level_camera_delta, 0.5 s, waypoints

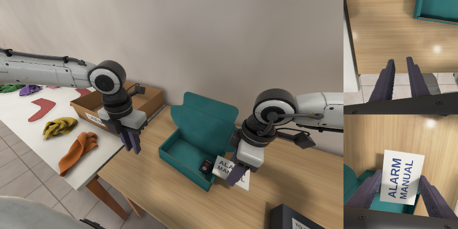R 207 389 192, 0 100 -1, -53 -1 -85, 75. L -138 349 252, 0 100 0, 93 0 -35, 25. Base. Camera 511, 0 61 79, 100 0 0

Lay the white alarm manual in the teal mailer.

R355503631501508500496 L500500500500500500500 B500500500
